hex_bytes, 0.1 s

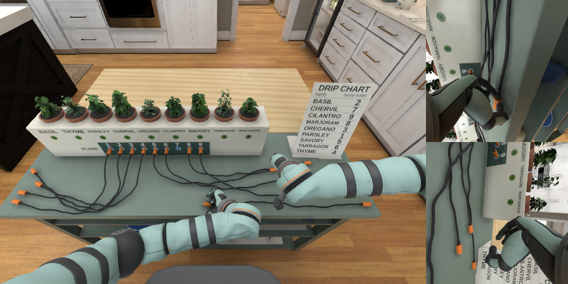R 235 512 331, 57 77 29, -45 0 89, 8, tips 15 25 91, 15 54 92, 5 37 62. L -23 630 255, -64 76 1, -2 0 -100, 7, tips 15 -26 89, 15 -53 91, 6 -38 53. Base. Head 0 45. Camera 1411, 0 76 65, 100 0 0

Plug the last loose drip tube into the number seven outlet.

800800800800800800E48800800800800800800800800800800800800800800800E70800800800800800800800800800800800800800800
